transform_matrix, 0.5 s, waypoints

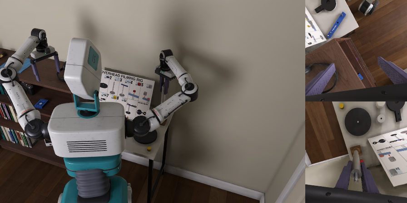R 471 -411 987, 0 0 -100, 75 67 0, 25. L 530 300 1088, 0 0 -100, -71 70 0, 128. Base. Camera -838 -190 1929, 78 -9 -61, -9 -100 4
right matrix: -0.666 0.746 -0.004 0.471 0.746 0.666 0.000 -0.411 0.003 -0.003 -1.000 0.987; gripper: 0.025
left matrix: -0.702 -0.712 0.003 0.530 -0.712 0.702 0.001 0.300 -0.003 -0.001 -1.000 1.088; gripper: 0.128
base: 0.000 0.000 0.000

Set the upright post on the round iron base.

right matrix: -0.796 0.606 0.001 0.449 0.606 0.796 0.004 -0.386 0.002 0.004 -1.000 1.041; gripper: 0.000
left matrix: -0.704 -0.710 0.005 0.529 -0.710 0.704 0.002 0.300 -0.005 -0.002 -1.000 1.088
